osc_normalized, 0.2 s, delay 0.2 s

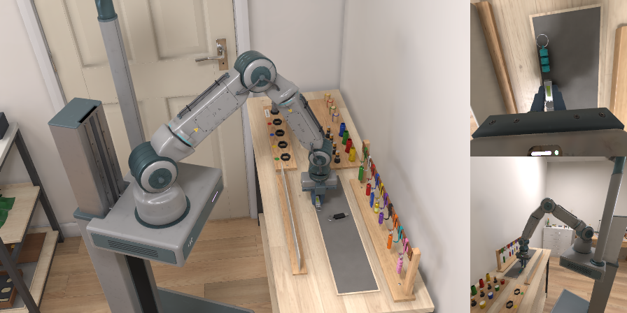R 461 314 21, -4 8 -100, 94 35 0, 14. Base. Camera 685 -926 1218, -30 73 -62, 94 32 -7

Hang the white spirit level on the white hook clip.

[0.012, 0.008, 0.124, 0.013, -0.070, 0.077, 1.00, 0.000, 0.000, 0.000]
